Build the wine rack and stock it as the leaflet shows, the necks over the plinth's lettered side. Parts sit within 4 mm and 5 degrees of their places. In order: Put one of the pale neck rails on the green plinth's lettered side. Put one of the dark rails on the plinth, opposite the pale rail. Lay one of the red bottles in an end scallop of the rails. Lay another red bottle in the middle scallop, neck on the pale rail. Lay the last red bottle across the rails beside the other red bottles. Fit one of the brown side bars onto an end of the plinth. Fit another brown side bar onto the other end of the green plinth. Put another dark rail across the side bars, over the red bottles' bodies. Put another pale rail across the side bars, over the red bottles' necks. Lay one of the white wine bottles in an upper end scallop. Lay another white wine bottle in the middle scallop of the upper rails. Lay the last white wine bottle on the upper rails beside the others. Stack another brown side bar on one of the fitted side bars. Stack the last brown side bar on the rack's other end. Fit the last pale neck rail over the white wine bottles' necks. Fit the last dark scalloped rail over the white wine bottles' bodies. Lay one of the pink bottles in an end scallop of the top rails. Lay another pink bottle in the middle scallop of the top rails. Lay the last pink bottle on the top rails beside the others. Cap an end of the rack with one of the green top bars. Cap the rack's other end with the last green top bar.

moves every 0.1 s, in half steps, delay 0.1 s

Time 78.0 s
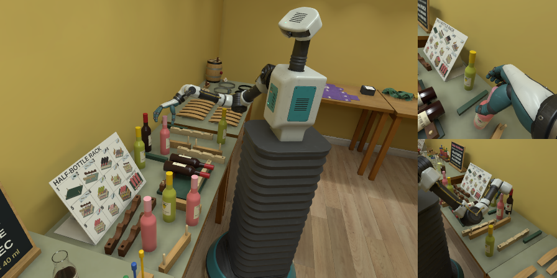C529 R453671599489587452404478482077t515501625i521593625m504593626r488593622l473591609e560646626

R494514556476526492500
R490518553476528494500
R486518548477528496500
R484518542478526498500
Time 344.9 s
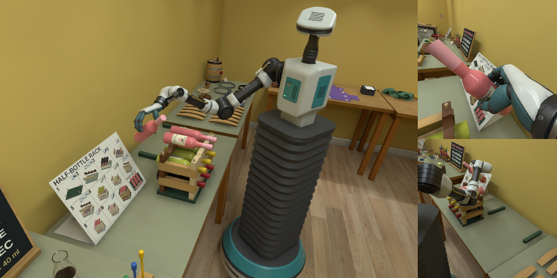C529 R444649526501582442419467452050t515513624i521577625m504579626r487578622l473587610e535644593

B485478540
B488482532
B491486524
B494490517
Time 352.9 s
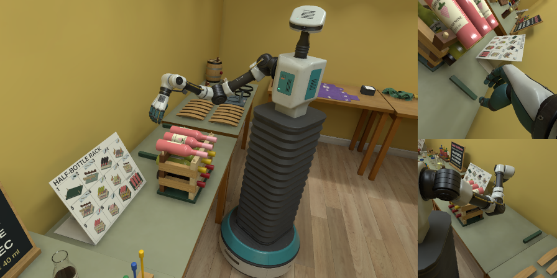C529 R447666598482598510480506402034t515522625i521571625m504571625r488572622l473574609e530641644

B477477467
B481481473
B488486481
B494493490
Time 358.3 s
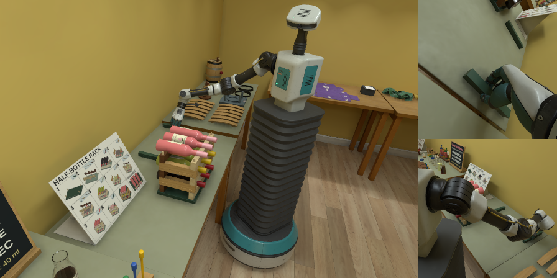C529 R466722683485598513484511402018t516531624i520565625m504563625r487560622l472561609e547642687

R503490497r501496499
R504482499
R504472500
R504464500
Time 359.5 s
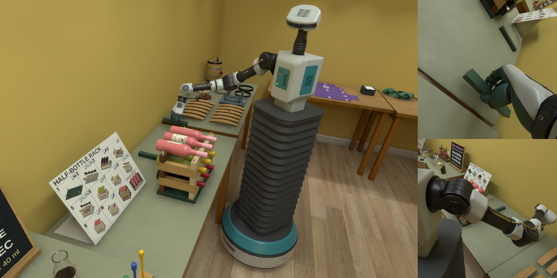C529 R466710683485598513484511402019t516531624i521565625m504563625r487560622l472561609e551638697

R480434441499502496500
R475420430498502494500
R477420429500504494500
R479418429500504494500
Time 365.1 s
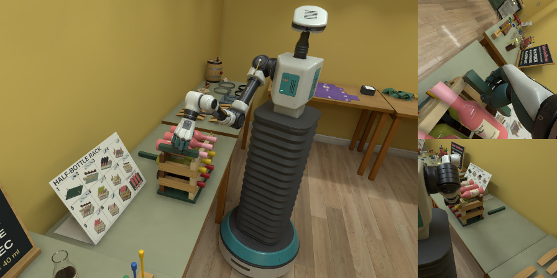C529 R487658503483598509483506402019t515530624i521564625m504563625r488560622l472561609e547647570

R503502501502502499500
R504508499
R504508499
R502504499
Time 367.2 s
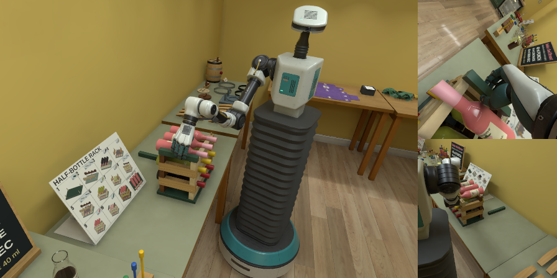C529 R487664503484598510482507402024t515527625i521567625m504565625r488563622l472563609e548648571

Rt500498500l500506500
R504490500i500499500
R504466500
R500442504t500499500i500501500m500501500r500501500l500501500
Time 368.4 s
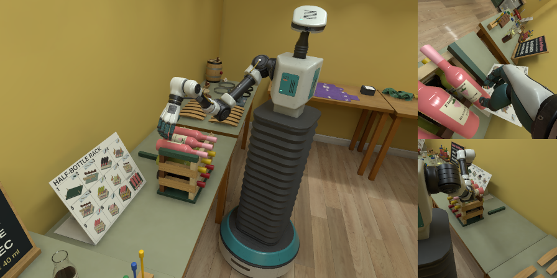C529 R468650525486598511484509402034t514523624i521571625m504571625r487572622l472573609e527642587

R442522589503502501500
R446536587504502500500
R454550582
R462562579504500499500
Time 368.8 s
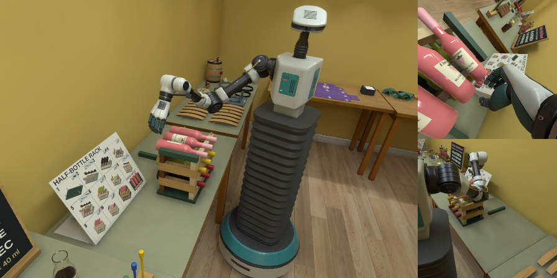C529 R455655544487598514482512402034t514523624i521571625m504571625r487572622l472573609e519639605

R472572577
R477576575502500499500
R482578571503500501500
R485582568
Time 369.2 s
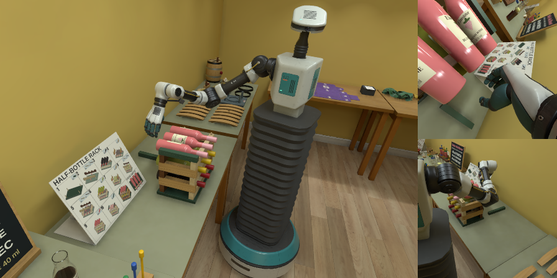C529 R448671560488598516482514403034t514523624i521571625m504571625r487572622l472573609e517639622

R489584566
R493588565500502500500
R495590560498502501500
R499592552497502503500
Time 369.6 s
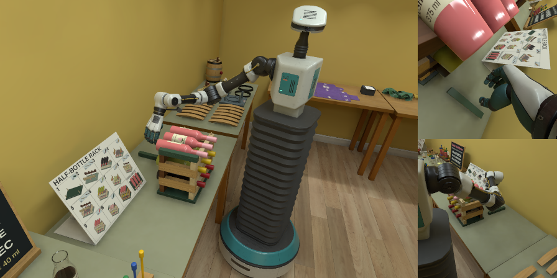C529 R445689574488598517482515403034t514522624i521571625m504571625r487572622l472573609e520640633

R502584538496502506500
R507574523496502506500
R505542509
hold
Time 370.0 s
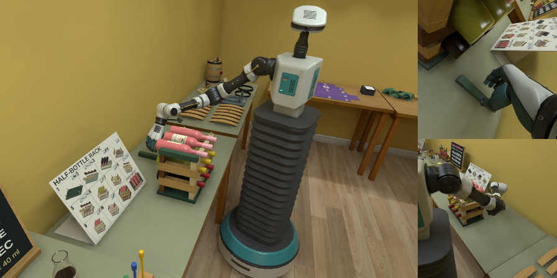C529 R444708583486598514480511403034t514522624i521571625m504571625r487572622l472573609e523643636

hold
hold
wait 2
R502496499
hold
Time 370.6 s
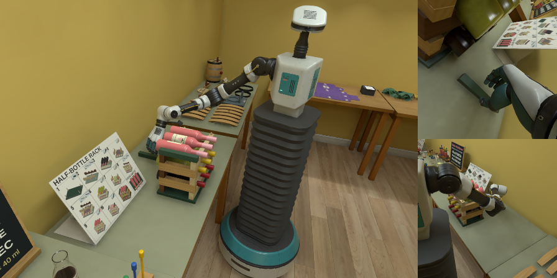C529 R444710583485598514480511403034t514522624i521571625m504571625r487572622l472573609e524644635

R502496499
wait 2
R501518497498500501500
R500540496
R501544497
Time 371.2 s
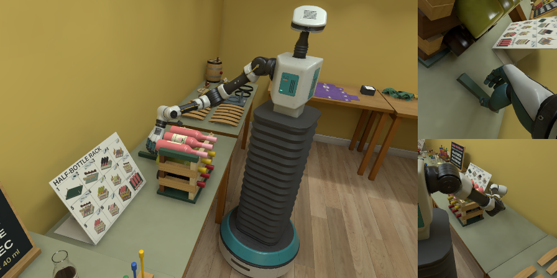C529 R444712583485598514480511403034t514522624i521571625m504571625r487572622l472573609e524644634

R502532499
R504524499
R504516499
R504506500
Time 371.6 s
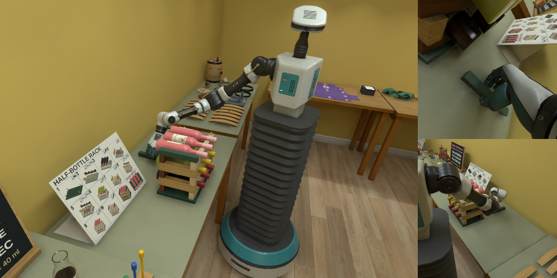C529 R444720583485598513480510403034t514522624i521571625m504571625r487572622l472573609e525647628

R503500501
hold
hold
Rt501506500i500495500m500495500r500495500l500495500
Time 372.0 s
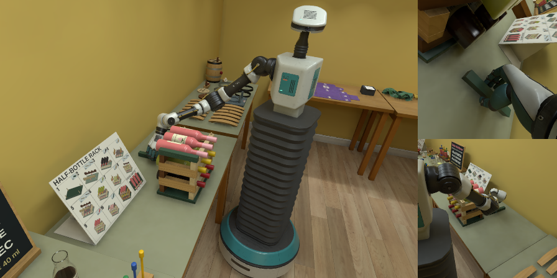C529 R444722583485598513480510403034t514522624i521571625m504571625r487572622l472573609e525647627

hold
Ri500495500m500495500r500495500l500495500
Rt500505500i500495500m500495500r500495500l500495500
Rt500502500i500495500m500495500r500495500l500495500
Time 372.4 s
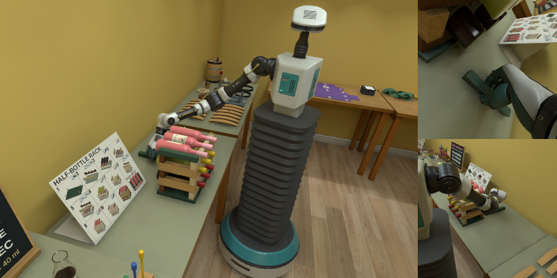C529 R444722583485598513480510403024t515527625i521567625m504567625r487567622l472568609e525647627

Rt500499500i500500499m500495500r500495500l501495500
Rt500502500i500498500m500499500r500494500l501495500
Rt501513497i500494499m500498499
Rt502524493i500488497m501496498
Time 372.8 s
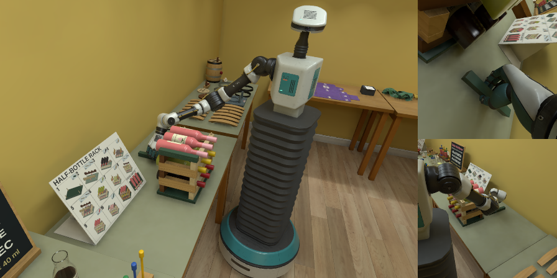C529 R444722583485598513480510403022t515526625i521565625m504562626r487561622l473562609e525647627

Rt503530489i499485495m501494497r500496498
Rt502528489r501495498
Rt502528489i499483494m500492497l500499500
hold
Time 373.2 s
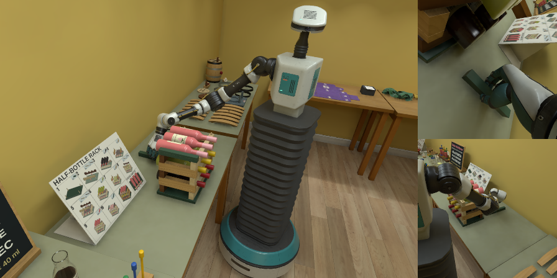C529 R444722583485598513480510403018t516530624i521564626m504563625r487560622l473560609e525647627

R504492499
R503486501
R503478501
R503470501
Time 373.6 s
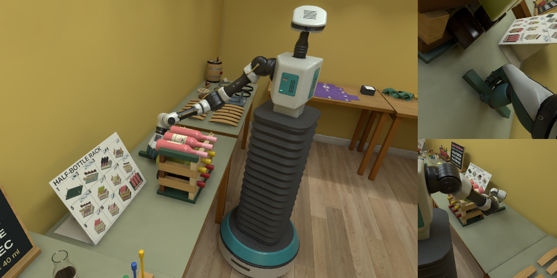C529 R444721583485598513480510403018t516530624i521564626m504562625r488559622l473559609e525647628

R504460499
R504456499
R502460499
R502468499
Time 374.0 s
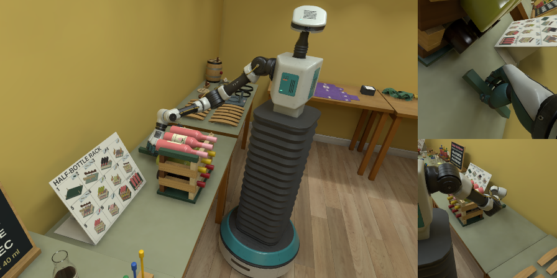C529 R444714583485598513480510403018t516530624i521564626m504562625r488559622l473559609e524645633

R503480501
hold
hold
hold
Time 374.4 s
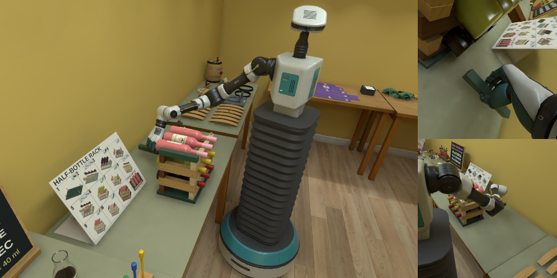C529 R444710583485598513480510403018t516530624i521564626m504562625r488559622l473559609e524644635

R488478513504516499500t500527490
R474460527507530495500
R465452533507536497500
R467456532507536497500
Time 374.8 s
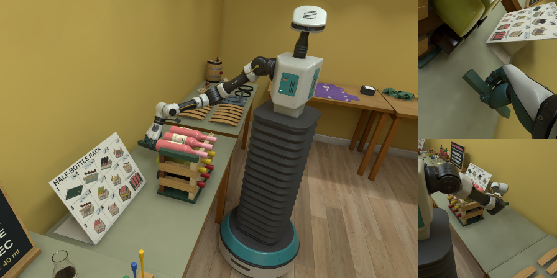C529 R440705587489598518467514407018t516530625i521564626m504562625r488559622l473559609e523642636

R472456532507536497500
R472454534508536499500
R474454533508536499500
R474452533508536499500
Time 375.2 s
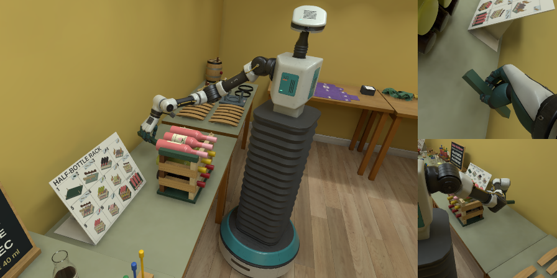C529 R433697594497597525444519420018t516530625i521564626m504562625r488559622l473559609e520639636

R477452535508536499500
R479452534507536502500
R479452536507536502500
R481452535507536502500
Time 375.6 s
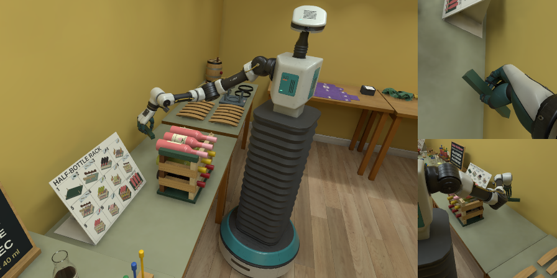C529 R428688602505595530424523439018t516530625i521564626m504562625r488559622l473559609e517636635

R485452534507536502500
R487452533506536504500
R488450535506536504500
R490448536506536504500
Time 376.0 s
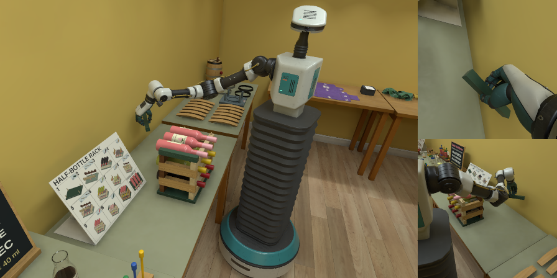C529 R425679608511594532412524459018t516530625i521564626m504562625r488559622l473559609e515632634

R492450535506536504500
R494454530504534505500
R498468518503522503500
R501484508
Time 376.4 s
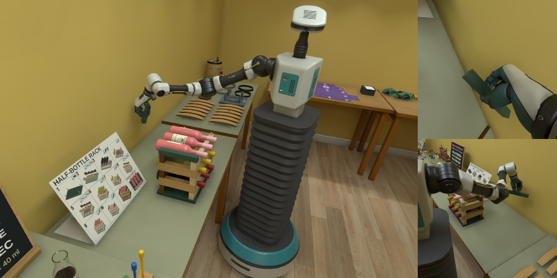C529 R422669616517594531403522487018t516530625i521564626m504562625r488559622l473559609e512629633

hold
hold
hold
B502503498
B505508493
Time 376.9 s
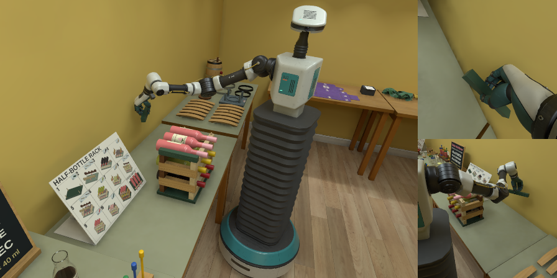C529 R422668616517593531403522488018t516530625i521564626m504562625r488559622l473559609e512628633

B508515487
B511521482
Rt499527490m500493497 B515527478
B518532474
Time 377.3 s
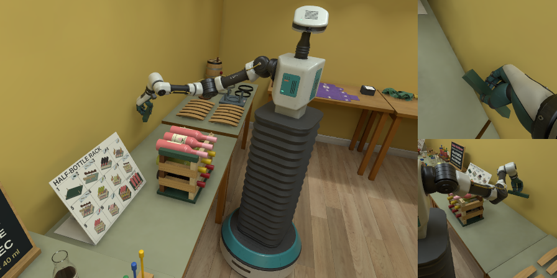C529 R425669618518593530403522491018t516530625i521564626m504562625r488559622l473559609e516629631

B521538469
B524542464
B527546461
B530551457
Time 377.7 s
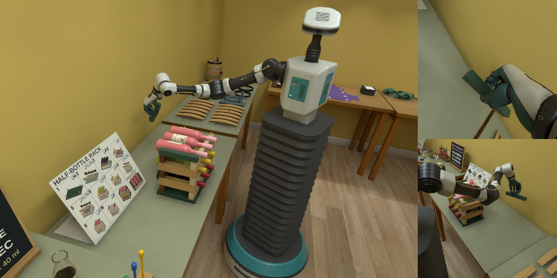C529 R436668619521593529402522500018t515530625i521564626m503562625r488560622l473559609e528628624

B532553455
B533556452
B535559449
B536561448
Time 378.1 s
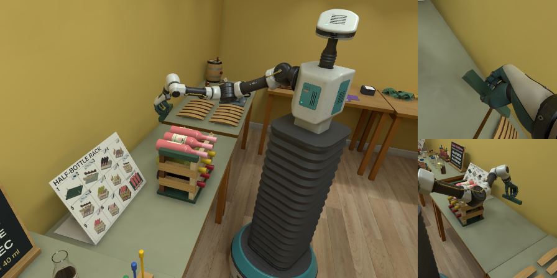C529 R452668619525593526403522513018t515530625i521564626m503562625r488560622l473559609e543628613

B537562447
B538564446
B538563446
B538563446
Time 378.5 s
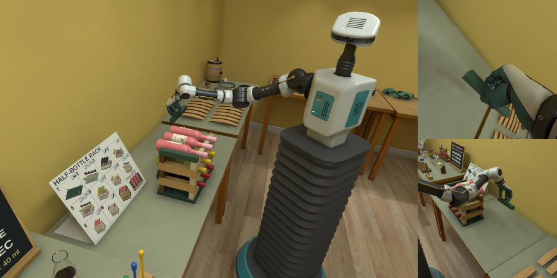C529 R470668618528594521407522528018t515530625i521564626m503562625r488560622l473559609e559628596

B538562446
B536561448
B535558451
B533555453
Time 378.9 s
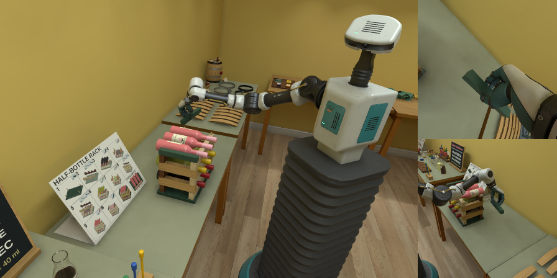C529 R488668613531593517412522543018t515530625i521564626m503562625r488560622l473559609e572628577

B531553454
B529550457
B526545462
B524542465
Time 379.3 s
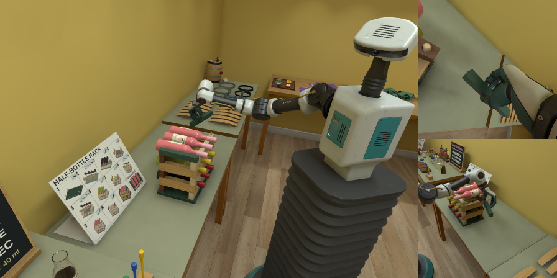C529 R502668606533593512419522554018t515530625i521564626m503562625r488560622l473559609e581628560

B520536470
B517530475
B514525479
B511520483
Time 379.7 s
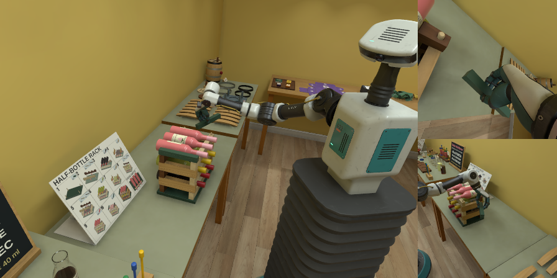C529 R511668600534593509424522562018t515530625i521564626m503562625r488560622l473559609e585628547

B508514488
B504507494
hold
hold
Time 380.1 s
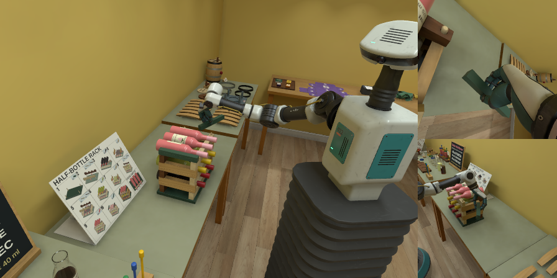C529 R515668598535593508427522564018t515530625i521564626m503562625r488560622l473559609e587628542

hold
hold
hold
R502494493
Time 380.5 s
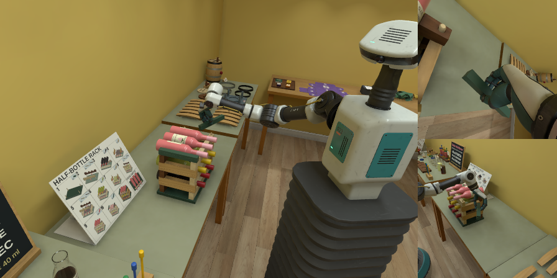C529 R515669599535593508427522564018t515530625i521564626m503562625r488560622l473559609e587628542

hold
hold
hold
R491486487501514502500
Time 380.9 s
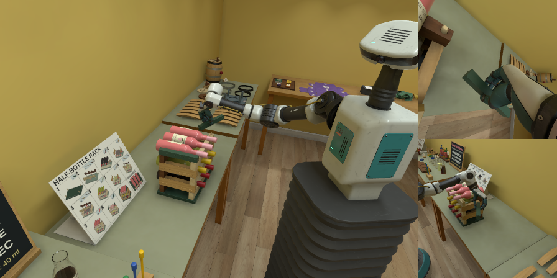C529 R515668598535593508427522564018t515530625i521564626m503562625r488560622l473559609e587628542

R479476474502528506500
R474470465500534506500
R474470465500536506500
R474470467502536506500
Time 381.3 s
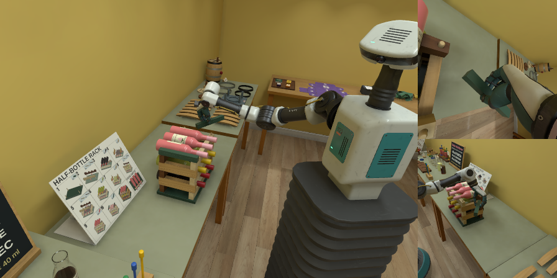C529 R511665594533594503438520576018t515530625i521564626m503562625r488560622l473559609e581629538

R476472466502534506500
R478472466502534506500
R478472466502534506500
R477474464504534505500
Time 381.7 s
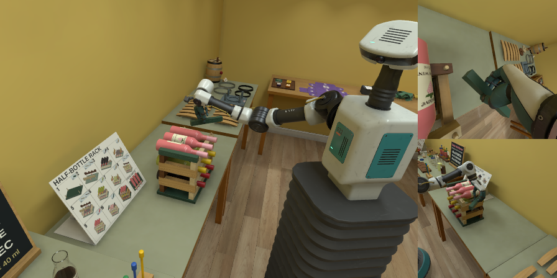C529 R505660587528596496459516590018t515530625i521564626m503562625r488560622l473559609e571628530

R477476462504534505500
R479480461504534505500
R480484460504534505500
R483492462503534503500
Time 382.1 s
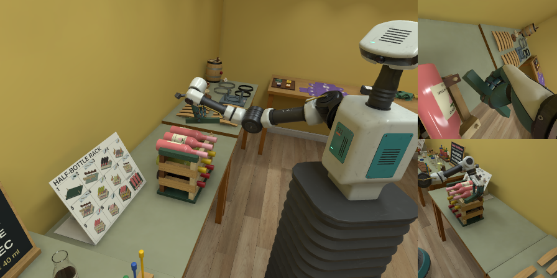C529 R499656580522597491482513598018t515530625i521564626m503562625r488560622l473559609e562625522

R486500463503534503500
R490510469505534502500
R495516476505532502500
R499510487504520500500
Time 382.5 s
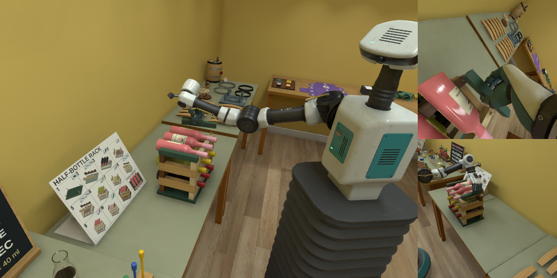C529 R495656572518598489507510599018t515530625i521564626m503562625r488560622l473559609e556622515

R504502494t500526491i500482494m501494498r500495498
hold
R506496498
R504496499
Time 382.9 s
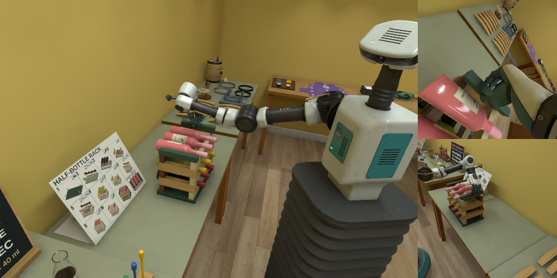C529 R495659571516598489516508598019t515529625i522563626m504562625r487560622l473559609e554620513

R503500497498500501500
R503506497t501528490i498484494
R506506498
R506504498
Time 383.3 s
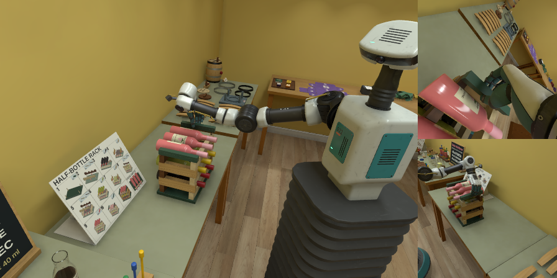C529 R495660571516598489516509598019t514529625i522563626m504562625r487560622l473559609e554620513

R506502498
R503504497
R503504497
R503506497
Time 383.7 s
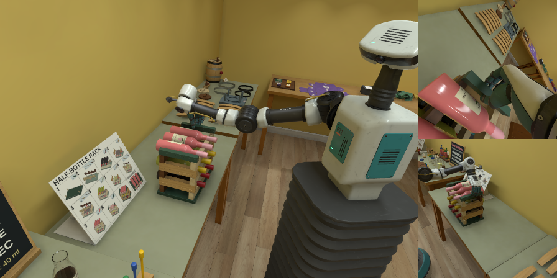C529 R495661571516598489516509598019t514529625i521563625m504562625r487560622l473559609e554621513

hold
R503506497
hold
Rt503528490
hold
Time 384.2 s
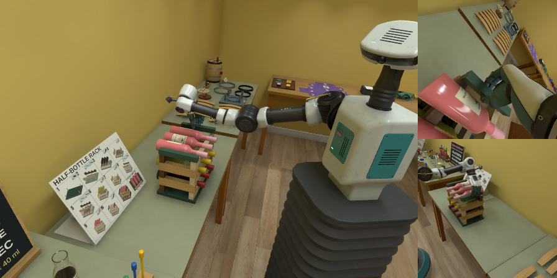C529 R495661571516598489516509598018t514529625i521563625m504562625r487559622l473559609e554620513

R503496497
R504486499498502501500
R504484499498506501500
R504484499501508502500
